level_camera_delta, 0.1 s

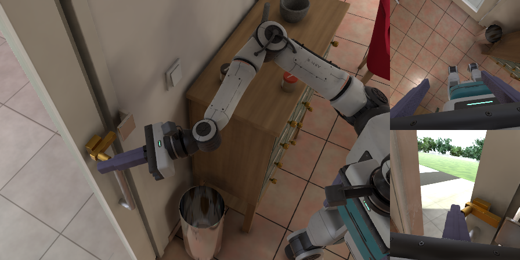R -235 749 428, -95 25 -17, -17 2 99, 0. L 266 658 226, 0 100 0, -25 0 97, 128. Camera 1946, -2 81 58, 100 2 0

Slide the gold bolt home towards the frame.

R512500528500502499500 L502499503500500500500
